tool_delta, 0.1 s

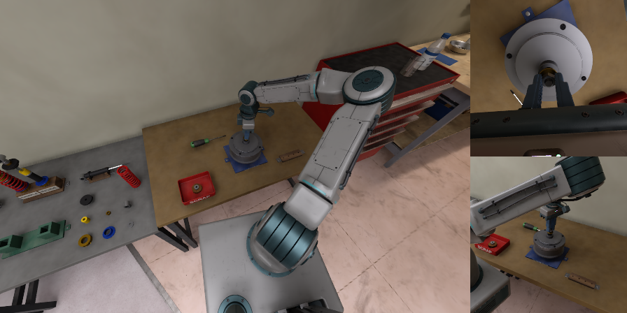R 52 639 561, -1 100 0, 0 0 -100, 18. Base. Head -12 55. Camera 797, 0 82 57, 100 0 0

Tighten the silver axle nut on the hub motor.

R500500500500500562482 E500500
